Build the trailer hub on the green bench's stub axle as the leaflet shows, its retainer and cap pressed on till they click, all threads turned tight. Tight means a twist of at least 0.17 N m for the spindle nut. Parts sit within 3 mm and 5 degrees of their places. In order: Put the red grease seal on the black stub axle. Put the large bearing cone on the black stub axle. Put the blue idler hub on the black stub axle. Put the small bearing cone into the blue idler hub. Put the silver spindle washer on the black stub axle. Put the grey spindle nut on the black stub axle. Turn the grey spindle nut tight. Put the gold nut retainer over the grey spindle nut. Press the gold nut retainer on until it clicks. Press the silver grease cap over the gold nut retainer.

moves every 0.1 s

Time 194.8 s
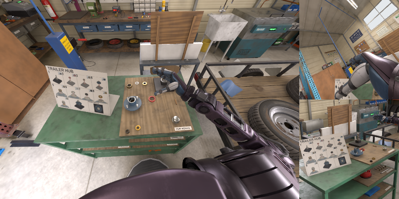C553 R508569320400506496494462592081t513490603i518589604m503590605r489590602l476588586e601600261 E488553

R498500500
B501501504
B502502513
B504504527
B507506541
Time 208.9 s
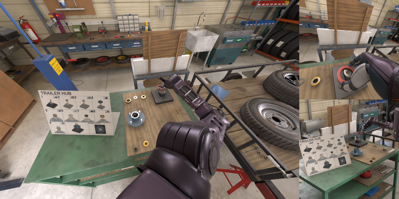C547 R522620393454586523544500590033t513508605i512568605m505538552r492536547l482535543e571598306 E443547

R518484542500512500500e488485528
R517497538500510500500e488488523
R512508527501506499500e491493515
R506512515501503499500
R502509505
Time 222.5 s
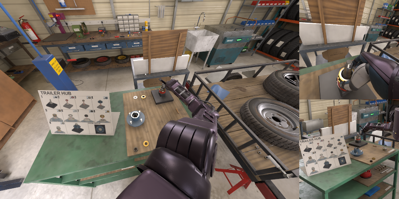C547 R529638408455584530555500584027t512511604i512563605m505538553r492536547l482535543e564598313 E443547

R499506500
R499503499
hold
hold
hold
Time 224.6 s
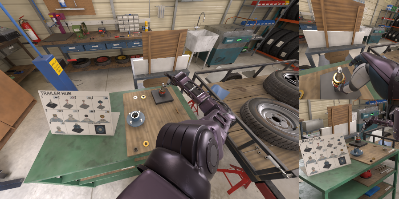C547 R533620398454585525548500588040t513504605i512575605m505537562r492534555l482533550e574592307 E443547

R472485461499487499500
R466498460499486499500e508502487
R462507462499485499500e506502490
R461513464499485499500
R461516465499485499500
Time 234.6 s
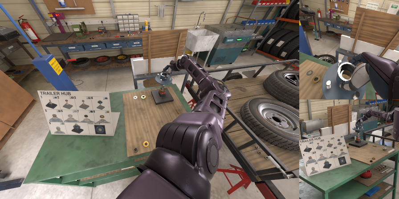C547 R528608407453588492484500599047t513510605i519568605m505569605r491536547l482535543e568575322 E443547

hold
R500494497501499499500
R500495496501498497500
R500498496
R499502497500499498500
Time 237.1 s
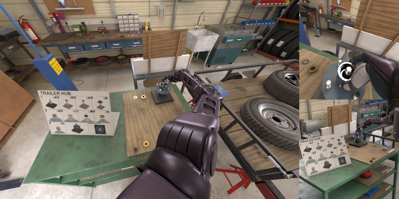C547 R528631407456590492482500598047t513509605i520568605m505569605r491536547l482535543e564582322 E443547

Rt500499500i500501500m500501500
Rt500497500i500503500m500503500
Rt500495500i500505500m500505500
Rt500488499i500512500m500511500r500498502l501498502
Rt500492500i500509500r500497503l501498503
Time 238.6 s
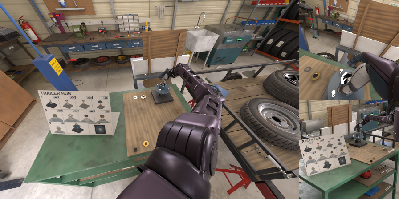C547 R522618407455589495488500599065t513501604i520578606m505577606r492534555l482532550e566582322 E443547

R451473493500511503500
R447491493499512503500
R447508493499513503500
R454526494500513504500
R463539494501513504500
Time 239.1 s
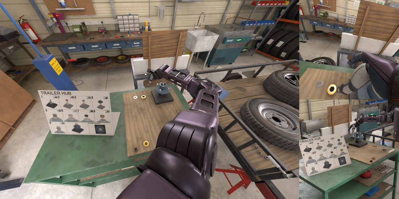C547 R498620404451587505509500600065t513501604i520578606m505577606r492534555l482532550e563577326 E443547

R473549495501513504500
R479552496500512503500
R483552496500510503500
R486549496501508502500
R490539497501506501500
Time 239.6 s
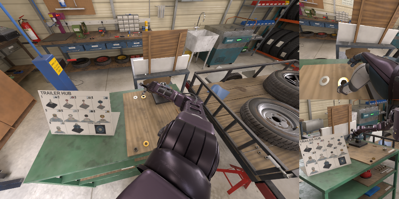C547 R489645403449585514526500596065t513501604i520578606m505577606r492534555l482532550e551595324 E443547

R494527498
R498514498
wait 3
R499499499
hold
hold
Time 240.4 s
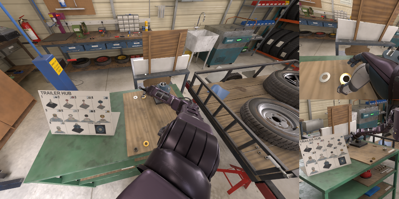C547 R488650403449585515528500596065t513501604i520578606m505577606r492534555l482532550e547601323 E443547

Rt500499500i499502500m500495499
Rt500495500i497506499m499477490
Rt500491500i495509499m499466475
Rt500490499i494509498m500468465
Ri498505499m499482470
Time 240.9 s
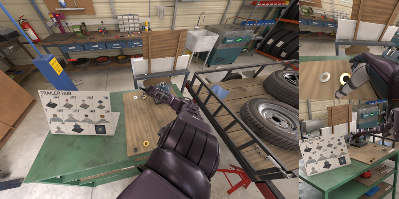C547 R488650403449585515528500596060t513491604i516587605m504540576r492534555l482532550e547601323 E443547

hold
Ri498501499
Rm501500496
R500501499t500506501i498495501
R500506500t500512501i499484501
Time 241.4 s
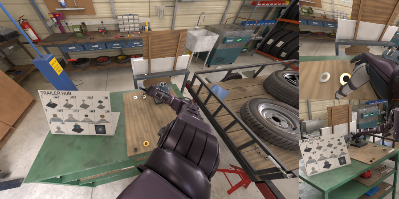C547 R488651403449585515528500596056t513493604i513586605m505537563r492534555l482532550e547601323 E443547

R500512501t500515501
R500517501t500504501i500498501
R500519499t500508500i500494500m500500498r500500499l501501499
R499515499t500504500i500497500m500500499r500499501l501500500
R499510499t500503500r500499500
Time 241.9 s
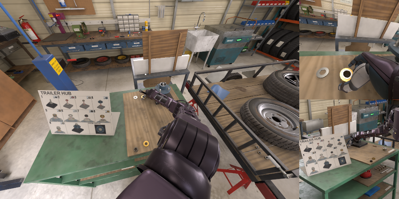C547 R488658404449585515528500596036t513506605i513571606m505537562r492534555l482533549e543604321 E443547

R500504499t500507500i500493500m500500498r500500499l500500499
Rt500501500i500498500m500500501r500501500l500500501
Rt500505500i500495500m500499500r500500499l500500499
Rt500500499i500497499m500500501r500500501l500500501
Rt500505499i501492499m500500499r500500499l500500499
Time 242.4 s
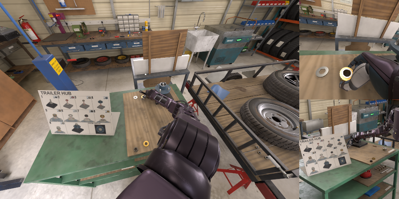C547 R488659404449585515528500596028t513510605i513565605m505537562r492534555l482533549e543605321 E443547

Rt500508500i500495500m500500501r500500501l500500501
Rt500511500i500496500
Rt500503500i500499500
Ri500495499
Rt500505499i501489498m500500498r500500498l500500498
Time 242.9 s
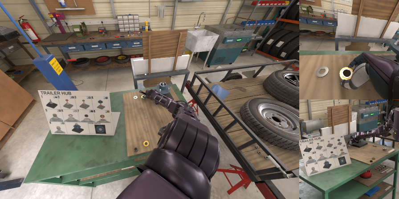C547 R488659404449585515528500596022t513514605i513562605m505536562r492534555l482533550e543605321 E443547

Rt501510498i502487497m500500497l501500498
Rt501511498r500500497
Rt501513498i501488498m500500497l501501498
Rr500500498
Rm500500497r500500498l500500498
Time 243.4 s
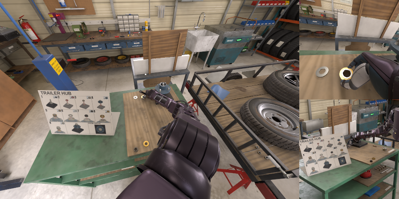C547 R488660404449585515528500596021t513515605i513560605m505537558r492534552l483533547e543605321 E443547

Rr500500498l500500498
hold
Rm500500497r500500498l500500498
R500500500
R500500501
Rm500501498r500501498l500501499
hold
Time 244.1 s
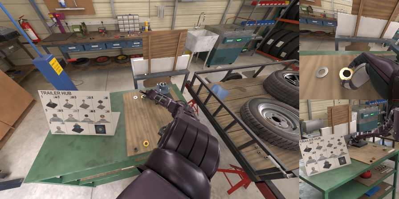C547 R488660404449585515528500596021t513515605i512560605m505537553r492534548l482534544e542605322 E443547

hold
R500495499
R500488499
R500477499500501500500r499501499l500501499
R500468499
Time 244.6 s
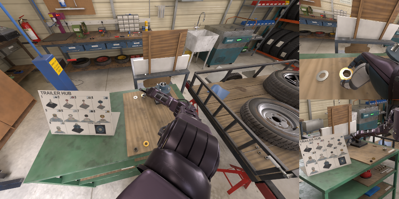C547 R489654404449585516529500596022t513515605i512560605m505538553r492535547l482535543e545603322 E443547

R501457499500501500500e518478508
R503448499500502501500
R506445499500502500500
R510445500500502500500
R515446501500503500500
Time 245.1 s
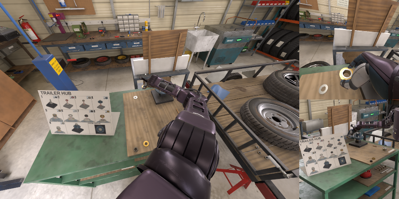C547 R492628405449584518532499595022t513515605i512560605m505538553r491535547l482535542e554591326 E443547

R521449501499503500500
R530458501499503500500
R540468502500502500500
R548486504500502500500
R552502504500503500500
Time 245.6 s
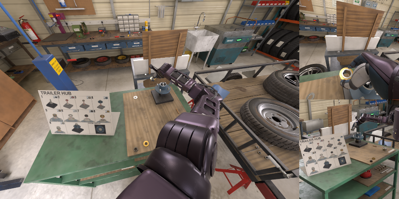C547 R511613406450584519536500593022t513515605i512560605m505538553r491535547l482535542e564583323 E443547

R550514504500503500500
R545519503t500513498r500501500
R534516502500502499500
R522511501e506500494
R510505500e503498498
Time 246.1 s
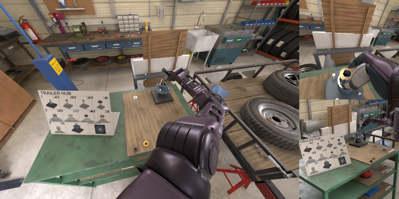C547 R529620408451585521539500592022t512515605i512560605m505538553r491536547l482535542e569588315 E443547

hold
hold
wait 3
R498499500
hold
hold
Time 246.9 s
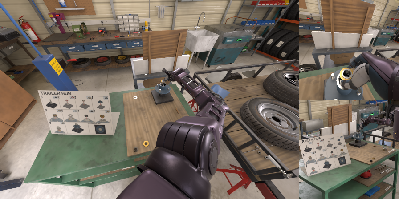C547 R529620408451585521539500592022t512515605i512560605m505538553r491536547l482535542e570588315 E443547

hold
R498503498
R498506497
R498508498
R499508499
R499508499
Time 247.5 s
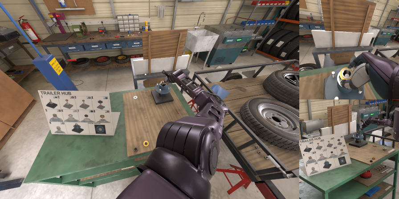C547 R528623408451585521539500592022t512515605i512560605m505538553r491536547l482535542e569589315 E443547

R499506499
R499503499
hold
hold
hold
Rt500511498i502490498
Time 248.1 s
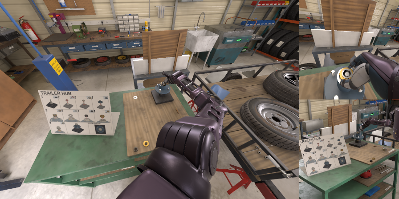C547 R528625408451584521539500592021t513515605i512560605m505538553r491536547l482535542e569590315 E443547

Rt500503500i501500501m500500501
Rt500493502i500511502m500499505r500499502l500500501
Rt500482501i500524500m500499507r500499503l501498502
Rt501481499i500528497m500501506r500497506l501499504
R500502501t500482497m500500505r500499506l501498506
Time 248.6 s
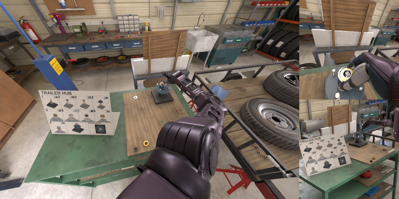C547 R528625408451585521539500592039t513500606i513567608m505537559r491535550l482534545e569590316 E443547

R500502503500500500500i500524495
R499500501i500506498m500499502r500501503
Ri500501500r500500502
Rl500500501
hold
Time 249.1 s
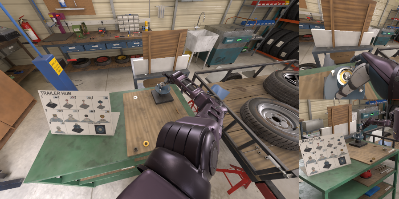C547 R528625408451584521539500592061t513490603i513589604m505536562r491534556l482533550e569590315 E443547

hold
R503492498t500508501i499490499
R503483495500499499500t500511497i500483491
R487480494499495497500t500512494i500484488
R466484495498491494500t500512488i501490489
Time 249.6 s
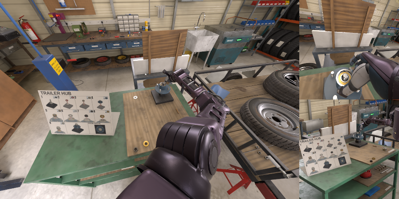C547 R528620407452585519537500593041t513501602i513572597m505536562r491534556l482533550e570588315 E443547

R450495498497487491500t500510489i500497495e487475526
R445506499497485489500t500502498i500499499
R450512499497485489500t500503500i500495499m500500499r500500498l500500499
R457514499498486490500t500501498i500499499m500500501r500500499l501500500e475480525
R462516499498486490500t500503498i500497499m499500500e472495519
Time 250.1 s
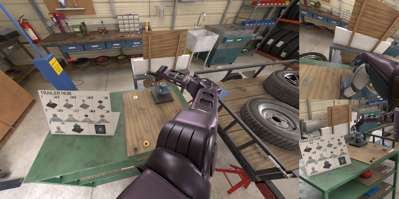C547 R504623405465593505514500599029t513510594i513566591m505536562r491534555l482533550e561576328 E443547

R463518499499486490500t500499498i500502500m500500501r500500501l500500501e468513514
R461520499500485489500t500500498
R458524499501484489500
R457528498501484489500t500501499
R457533498502484489500
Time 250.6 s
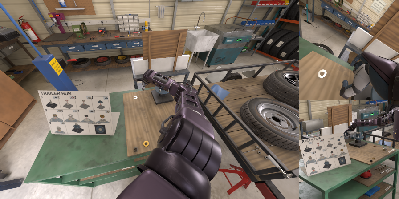C547 R485635405483599497487500599029t513511591i513567591m505536563r491534556l482533550e542587333 E443547

R460537498503485489500
R464540497503486490500
R472537497503489492500
R482529498502493495500
R490519498
